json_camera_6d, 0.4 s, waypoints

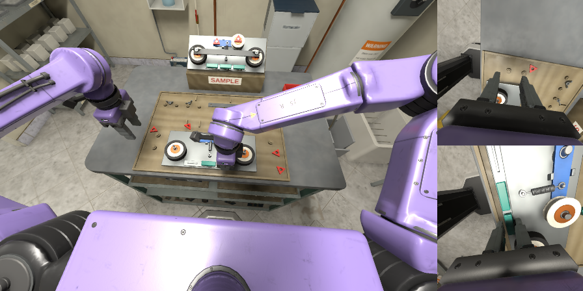R 23 59 530, 1 49 87, 8 -87 49, 25. L -275 -52 501, 0 48 87, 8 -87 48, 43. Base. Head 4 61. Camera 544, 0 -48 -88
{"right": {"position": [0.023, 0.059, 0.530], "rotation": [-0.997, -0.062, 0.046, 0.077, -0.868, 0.490], "gripper": 0.025}, "left": {"position": [-0.275, -0.052, 0.501], "rotation": [-0.997, -0.071, 0.041, 0.082, -0.872, 0.483], "gripper": 0.043}, "base": [0.000, 0.000, 0.000], "head": [0.071, 1.066]}

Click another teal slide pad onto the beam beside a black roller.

{"right": {"position": [0.023, 0.062, 0.534], "rotation": [-0.997, -0.062, 0.046, 0.077, -0.868, 0.490], "gripper": 0.025}, "left": {"position": [-0.275, -0.052, 0.501], "rotation": [-0.997, -0.067, 0.045, 0.080, -0.871, 0.485], "gripper": 0.043}, "base": [0.000, 0.000, 0.000], "head": [0.071, 1.065]}
